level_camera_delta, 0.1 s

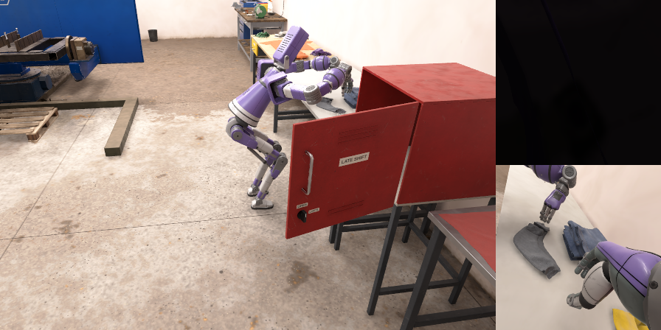R 644 748 2283, 5 100 8, 52 -9 85, 42, tips 15 18 125, 21 75 125, 4 75 126, -12 76 122. L 621 857 2673, 2 100 4, 38 -4 93, 35, tips 15 -22 125, 21 -72 125, 4 -72 125, -13 -72 122. Base. Camera 1742, 0 50 87, 100 0 0

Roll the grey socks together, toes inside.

R500500500500500500501t500500500i500500500m500500500r500500500 L507514512492499503494t500496499i500502500m500501500r500502500 B500500500
